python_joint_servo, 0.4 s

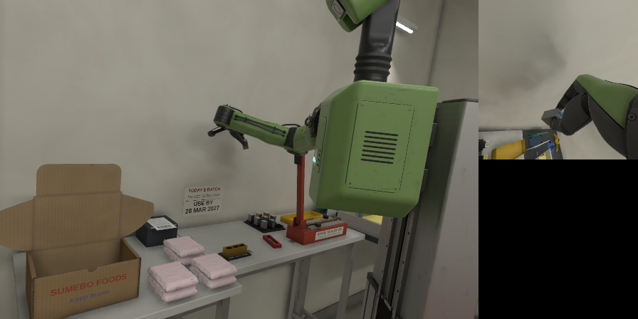R joints 13 77 92 -114 46, 320 -704 393, -55 -47 -69, 19 -88 44, 5, tips 15 32 124, 16 60 126, 7 44 63, -10 42 56. Torso joints 778. Base. Camera 247 644 491, 6 -99 -13, -99 -8 11
arm.servo_j([0.222, 1.342, 1.610, -1.994, 0.807])
arm.gripper.move(0.005)
arm.move_thumb(0.015, 0.032, 0.124)
arm.move_index(0.016, 0.060, 0.126)
arm.move_middle(0.007, 0.044, 0.063)
arm.move_ring(-0.010, 0.042, 0.056)
torso.move(0.778)
base.move(0.000, 0.000, 0.000)

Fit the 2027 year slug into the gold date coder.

arm.servo_j([0.086, 1.258, 1.753, -1.994, 0.901])
arm.gripper.move(0.000)
arm.move_thumb(0.016, 0.047, 0.119)
arm.move_index(0.018, 0.045, 0.120)
base.move(0.000, 0.000, -0.001)
